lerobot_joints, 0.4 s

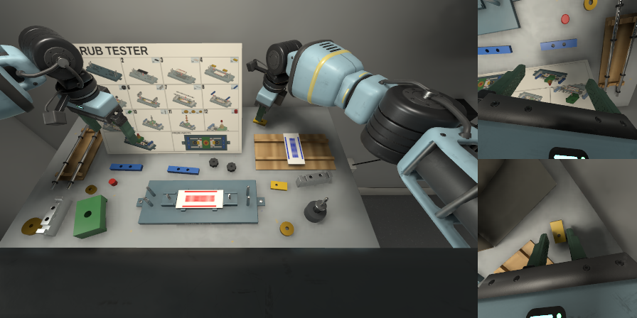R joints 103 6 -88 39 88 -73 -31, 673 -76 43, 9 18 -98, 89 -46 0, 33. L joints 110 55 -89 97 -92 88 20, 519 328 120, 0 0 -100, 36 93 0, 110. Torso joints 435. Base. Head 0 56. Camera 169 0 514, 56 0 -83, 0 -100 0
{"right_j1.pos": 102.8, "right_j2.pos": 5.7, "right_j3.pos": -87.5, "right_j4.pos": 38.7, "right_j5.pos": 88.2, "right_j6.pos": -72.6, "right_j7.pos": -30.6, "right_grip.pos": 30, "left_j1.pos": 110.0, "left_j2.pos": 55.2, "left_j3.pos": -89.1, "left_j4.pos": 96.7, "left_j5.pos": -92.3, "left_j6.pos": 88.4, "left_j7.pos": 20.4, "left_grip.pos": 100, "t1.pos": 435.5, "forward.pos": 0.0, "left.pos": 0.0, "turn_left.pos": 0.0, "pan.pos": 0.1, "tilt.pos": 55.9}

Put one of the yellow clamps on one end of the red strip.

{"right_j1.pos": 100.6, "right_j2.pos": 3.5, "right_j3.pos": -87.2, "right_j4.pos": 34.1, "right_j5.pos": 87.5, "right_j6.pos": -70.8, "right_j7.pos": -33.5, "right_grip.pos": 30, "left_j1.pos": 110.0, "left_j2.pos": 55.3, "left_j3.pos": -89.1, "left_j4.pos": 96.7, "left_j5.pos": -92.3, "left_j6.pos": 88.4, "left_j7.pos": 20.4, "left_grip.pos": 100, "t1.pos": 435.5, "forward.pos": 0.0, "left.pos": 0.1, "turn_left.pos": 0.0, "pan.pos": 0.0, "tilt.pos": 55.9}
